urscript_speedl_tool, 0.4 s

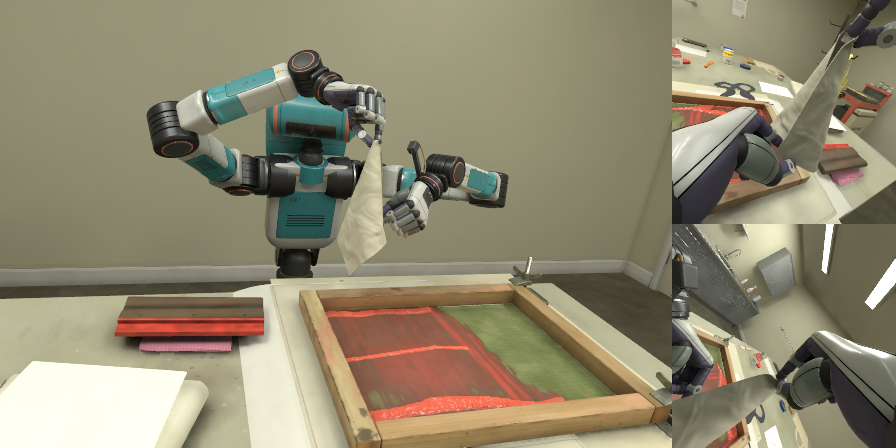R 84 157 919, 24 77 -60, 76 -53 -37, 0, tips 13 44 121, 18 55 121, 7 33 70, -8 28 64, -17 31 56. L 113 325 947, -84 53 -13, -16 0 99, 0, tips 15 -39 122, 16 -61 122, 7 -37 87, -9 -31 78, -18 -32 70. Camera 504, 3 34 94, 100 -10 0

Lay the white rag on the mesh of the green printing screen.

speedl(in_tool([0.002, 0.006, 0.003, 0.00, 0.00, 0.00]), a=5) # right
rq_move(254) # right
set_thumb([0.000, 0.000, 0.000]) # right
set_index([0.000, 0.000, 0.000]) # right
set_middle([0.000, 0.000, 0.000]) # right
set_ring([0.000, 0.000, 0.000]) # right
set_little([0.000, 0.000, 0.000]) # right
speedl(in_tool([-0.002, -0.003, -0.005, 0.00, 0.00, 0.00]), a=5) # left
rq_move(253) # left
set_thumb([0.000, -0.005, 0.001]) # left
set_index([-0.002, -0.003, 0.001]) # left
set_middle([0.000, 0.000, 0.000]) # left
set_ring([0.000, 0.000, 0.000]) # left
set_little([0.000, 0.000, 0.000]) # left
